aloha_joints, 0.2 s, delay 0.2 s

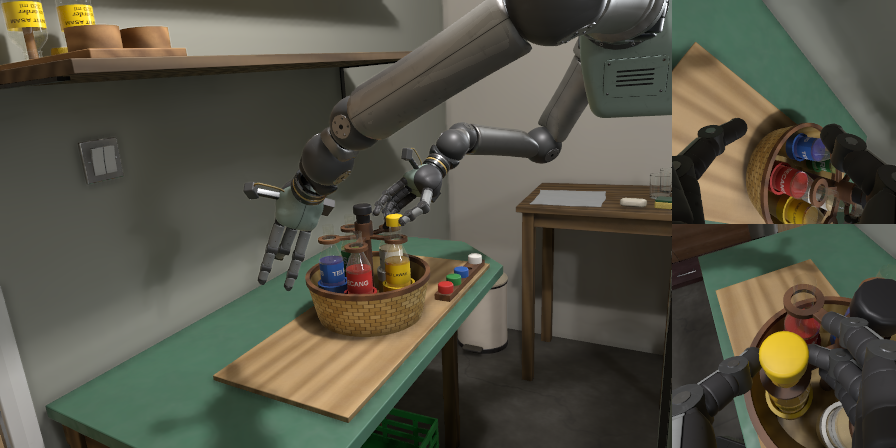R joints 25 19 -50 107 -39 -37 135, 494 139 255, 38 73 -57, 89 -46 1, 29, tips 0 -24 144, 23 38 153, 0 23 146, -23 37 152. L joints 97 82 -123 96 -15 11 -132, 611 437 303, 67 -38 -64, 22 -71 66, 58, tips 0 38 145, 23 -101 131, 0 -37 147, -23 -102 129. Torso joints 919. Camera 106 1218 564, 43 -86 -26, -90 -42 -9
[1.689, 1.427, -2.142, 1.684, -0.262, 0.188, -2.307, 0.46, 0.000, 0.038, 0.145, 0.023, -0.101, 0.131, 0.000, -0.037, 0.147, -0.023, -0.102, 0.129, 0.438, 0.335, -0.874, 1.864, -0.679, -0.647, 2.349, 0.23, 0.000, -0.024, 0.144, 0.023, 0.038, 0.153, 0.000, 0.023, 0.146, -0.023, 0.037, 0.152, 0.919]

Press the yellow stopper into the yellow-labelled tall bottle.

[1.694, 1.436, -2.140, 1.696, -0.268, 0.182, -2.311, 0.46, 0.000, 0.039, 0.145, 0.023, -0.103, 0.128, 0.000, -0.038, 0.147, -0.023, -0.102, 0.130, 0.458, 0.331, -0.868, 1.886, -0.736, -0.680, 2.405, 0.12, 0.000, 0.007, 0.129, 0.023, 0.038, 0.153, 0.000, -0.024, 0.117, -0.023, 0.036, 0.152, 0.919]
